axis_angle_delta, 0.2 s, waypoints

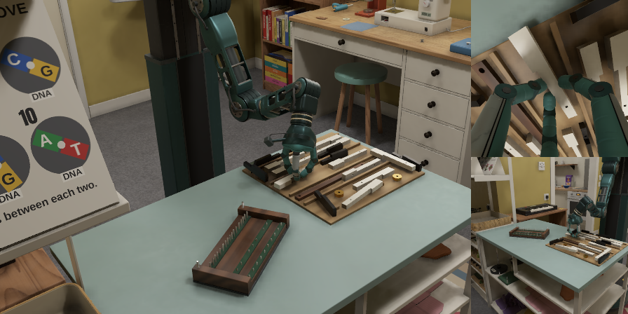R 484 -20 34, -6 -1 -100, -57 82 2, 17, tips 0 -13 152, 19 11 152, -13 7 152. Base. Camera 1479 -984 836, -71 53 -47, 62 78 -6

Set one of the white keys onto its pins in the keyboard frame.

position: 0.0 0.0 1.8; rotation: 0.68 0.56 0.48 0.4; gripper: 0.3; thumb: 0.0 0.3 -0.2; index: -0.7 -0.4 -0.3; middle: 0.3 -0.1 -0.2
base: 0.0 0.0 0.0
